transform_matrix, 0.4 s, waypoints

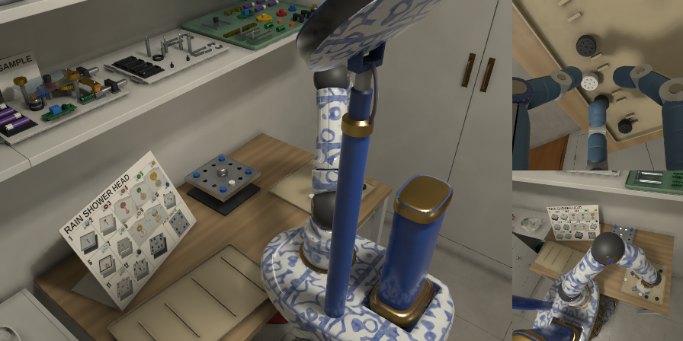R 231 -359 81, 0 1 -100, 51 -86 -1, 33, tips 0 -24 147, 21 12 147, -21 12 147. Base. Camera -408 829 1118, 53 -61 -59, -76 -65 -2
matrix: 0.859 0.512 0.002 0.231 0.512 -0.859 0.010 -0.359 0.007 -0.008 -1.000 0.081; gripper: 0.033; thumb: 0.000 -0.024 0.147; index: 0.021 0.012 0.147; middle: -0.021 0.012 0.147
base: 0.000 0.000 0.000

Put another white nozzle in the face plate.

matrix: 0.880 0.475 0.002 0.207 0.475 -0.880 0.000 -0.377 0.002 0.002 -1.000 0.072
